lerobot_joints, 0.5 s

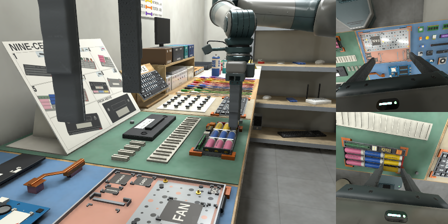R joints 98 20 -100 128 -89 80 110, 416 -29 43, 0 0 -100, -4 -100 0, 65. L joints -26 123 24 100 118 -80 22, 530 496 214, 0 0 -100, 0 100 0, 128. Torso joints 601. Base. Camera 376 781 277, 27 -93 -26, -96 -28 -1
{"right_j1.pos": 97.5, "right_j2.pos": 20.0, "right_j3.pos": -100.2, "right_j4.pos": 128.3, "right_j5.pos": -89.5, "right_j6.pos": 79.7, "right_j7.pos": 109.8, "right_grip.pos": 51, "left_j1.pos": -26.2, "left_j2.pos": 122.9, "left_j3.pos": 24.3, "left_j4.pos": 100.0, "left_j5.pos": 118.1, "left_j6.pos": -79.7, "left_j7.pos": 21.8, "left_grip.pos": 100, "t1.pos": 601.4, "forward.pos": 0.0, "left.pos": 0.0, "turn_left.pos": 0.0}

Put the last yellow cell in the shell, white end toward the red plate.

{"right_j1.pos": 96.6, "right_j2.pos": 19.9, "right_j3.pos": -100.8, "right_j4.pos": 128.2, "right_j5.pos": -90.7, "right_j6.pos": 79.4, "right_j7.pos": 109.9, "right_grip.pos": 43, "left_j1.pos": -26.2, "left_j2.pos": 122.9, "left_j3.pos": 24.3, "left_j4.pos": 100.0, "left_j5.pos": 118.1, "left_j6.pos": -79.7, "left_j7.pos": 21.8, "left_grip.pos": 100, "t1.pos": 601.4, "forward.pos": -0.1, "left.pos": -0.1, "turn_left.pos": 0.0}
